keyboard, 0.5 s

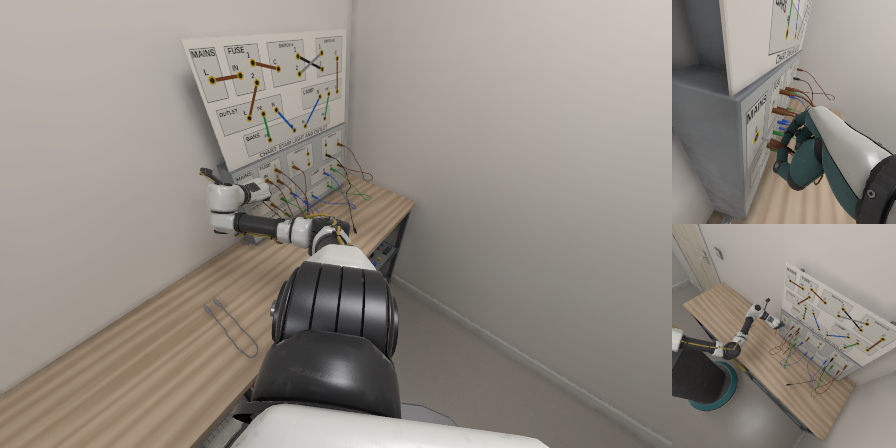R -288 487 667, -22 84 49, 65 -25 72, 0, tips 19 35 106, 19 56 108, 7 45 63, -10 44 56, -22 42 51. Base. Head -84 43. Camera 750, 0 68 73, 100 0 0

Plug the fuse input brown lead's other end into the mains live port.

> a1
